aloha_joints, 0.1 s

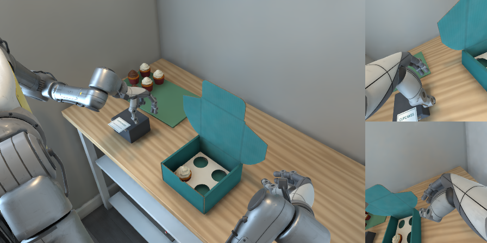R joints 6 46 16 112 84 -71 45, 574 -388 312, 4 85 -52, 98 -13 -14, 22, tips 15 32 134, 25 69 135, 6 70 135, -11 70 131. L joints 15 40 -49 134 3 -92 83, 492 168 163, 4 -19 -98, -96 -28 1, 69, tips 12 -9 134, 26 -94 136, 7 -94 135, -11 -43 71. Torso joints 899. Base. Camera 137 -692 966, 38 63 -67, 84 -54 -3
[0.268, 0.690, -0.859, 2.331, 0.055, -1.600, 1.448, 0.67, 0.012, -0.009, 0.134, 0.026, -0.094, 0.136, 0.007, -0.094, 0.135, -0.011, -0.043, 0.071, 0.106, 0.802, 0.283, 1.956, 1.464, -1.243, 0.778, 0.21, 0.015, 0.032, 0.134, 0.025, 0.069, 0.135, 0.006, 0.070, 0.135, -0.011, 0.070, 0.131, 0.899, 0.000, 0.000, 0.000]

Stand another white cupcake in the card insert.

[0.202, 0.749, -0.749, 2.303, 0.069, -1.561, 1.504, 0.67, 0.012, -0.008, 0.134, 0.026, -0.094, 0.136, 0.007, -0.094, 0.135, -0.011, -0.043, 0.070, 0.106, 0.801, 0.282, 1.954, 1.463, -1.242, 0.775, 0.21, 0.016, 0.032, 0.134, 0.025, 0.069, 0.135, 0.006, 0.069, 0.135, -0.011, 0.070, 0.131, 0.900, 0.000, 0.000, 0.000]
